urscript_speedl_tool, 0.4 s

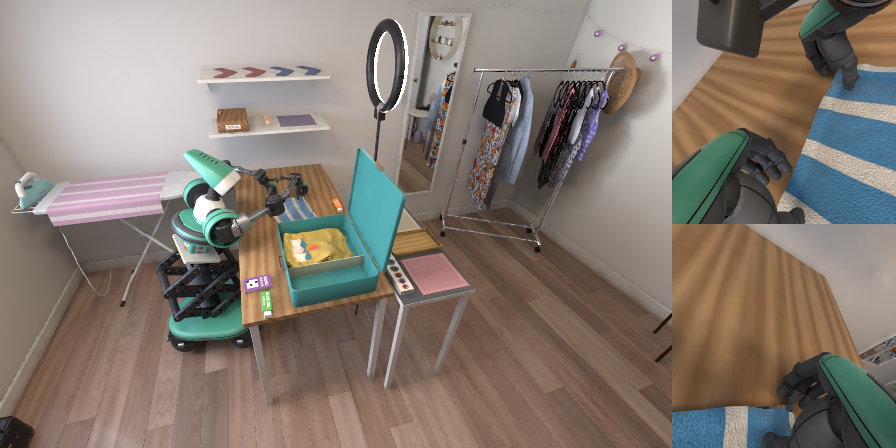R -231 1092 1868, -1 100 -1, 19 1 98, 40, tips 15 19 124, 21 74 126, 4 74 125, -12 75 122, -28 76 109. L -399 1071 1793, 2 99 -13, -26 -12 -96, 39, tips 15 -20 124, 21 -74 126, 4 -74 126, -13 -74 121, -28 -76 109. Base. Camera 1895, 1 58 82, 100 -2 0

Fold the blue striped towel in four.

speedl(in_tool([0.001, 0.004, -0.003, 0.01, 0.00, -0.01]), a=5) # right
rq_move(146) # right
set_thumb([0.000, -0.003, 0.000]) # right
set_index([0.000, 0.004, 0.000]) # right
set_middle([0.000, 0.000, 0.000]) # right
set_ring([0.001, 0.004, 0.000]) # right
set_little([0.001, 0.005, -0.001]) # right
speedl(in_tool([0.000, 0.000, 0.000, 0.01, -0.01, -0.01]), a=5) # left
rq_move(148) # left
set_thumb([0.000, 0.002, 0.000]) # left
set_index([0.000, -0.002, 0.000]) # left
set_middle([0.000, -0.002, 0.000]) # left
set_ring([0.000, -0.003, 0.000]) # left
set_little([0.000, -0.002, 0.000]) # left
set_base([0.000, 0.000, 0.000])
